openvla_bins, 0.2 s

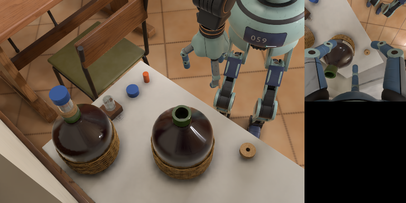R 156 -92 868, 9 53 84, 94 23 -24, 91, tips 0 -58 147, 44 26 147, -44 26 147. Base. Camera 980, -9 -54 -84

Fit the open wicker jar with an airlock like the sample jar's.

154 154 135 128 128 128 149 128 132 128 128 129 128 128 129 128 128 128 128
